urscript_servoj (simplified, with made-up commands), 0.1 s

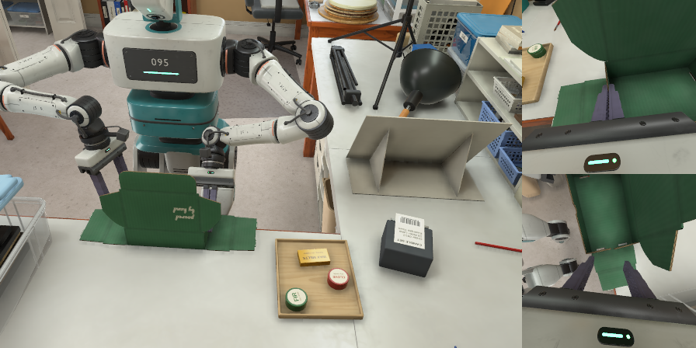R joints 87 39 -90 119 84 -78 10, 399 -83 94, 9 19 -98, 94 -34 2, 69. L joints 79 41 -124 137 5 -89 115, 430 161 29, 77 1 -64, 1 -100 0, 2. Torso joints 326. Base. Camera 1235 323 871, -78 -2 -62, -5 100 4
right: servoj([1.5169, 0.6846, -1.5724, 2.0733, 1.4640, -1.3609, 0.1702])
right: rq_move(119)
left: servoj([1.3852, 0.7145, -2.1633, 2.3853, 0.0865, -1.5450, 2.0127])
left: rq_move(250)
set_torso([0.326])
set_base([0.000, 0.000, 0.0000])

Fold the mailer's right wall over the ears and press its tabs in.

right: servoj([1.4850, 0.7806, -1.5509, 2.1326, 1.4533, -1.3095, 0.2687])
right: rq_move(140)
left: servoj([1.3847, 0.7151, -2.1627, 2.3851, 0.0857, -1.5443, 2.0144])
left: rq_move(255)
